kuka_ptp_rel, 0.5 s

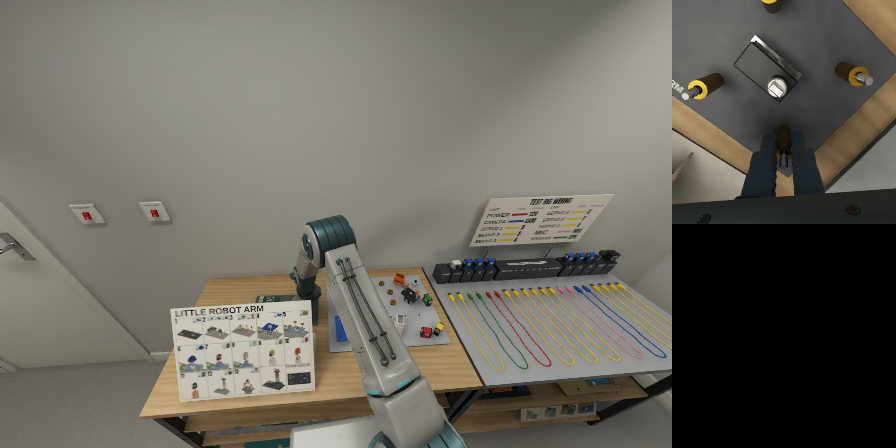R joints -18 57 2 95 -3 28 -18, 566 183 43, 0 1 -100, 64 -77 0, 11. Torso joints 589. Base. Camera 11 139 858, 81 -10 -57, -12 -99 0

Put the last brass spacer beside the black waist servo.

PTP_REL {A1 -0.11, A2 0.04, A3 -0.09, A4 -0.01, A5 -0.04, A6 -0.02, A7 0.10}
GRIP(26.3)
